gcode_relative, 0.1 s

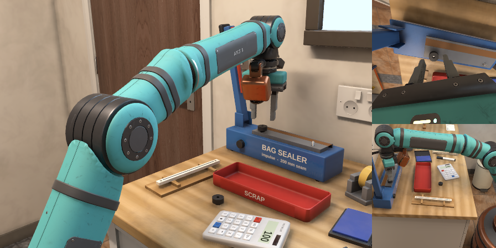R 831 419 128, 0 0 -100, 65 -76 0, 42. Base. Camera 246 -423 417, 37 88 -29, 92 -39 -4

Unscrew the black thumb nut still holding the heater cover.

G91 G1 X-0.1 Y-0.1 Z-8.3
